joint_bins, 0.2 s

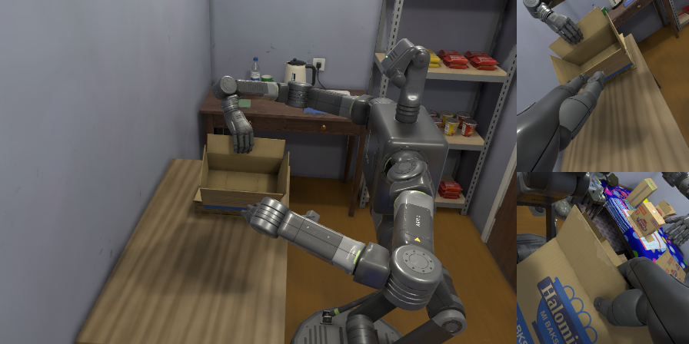R joints 89 33 -76 66 121 -103 -87, 485 -171 345, -1 -1 -100, -61 79 0, 0, tips 18 50 122, 21 66 124, 4 55 125, -12 55 120, -27 61 109. L joints 64 81 -58 108 126 -68 -58, 377 293 322, 4 -18 -98, -21 96 -19, 31, tips 57 -102 75, 27 -144 97, 4 -153 102, -18 -145 98, -39 -119 90. Torso joints 342. Base. Camera 343 1175 1042, 5 -86 -51, -100 -8 3

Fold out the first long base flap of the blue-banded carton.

127 129 128 126 128 127 125 0 128 128 128 128 128 128 128 128 128 128 127 128 128 128 128 129 126 128 129 125 128 132 81 127 127 128 128 128 128 128 128 128 128 128 128 128 127 127 128 133 116 126
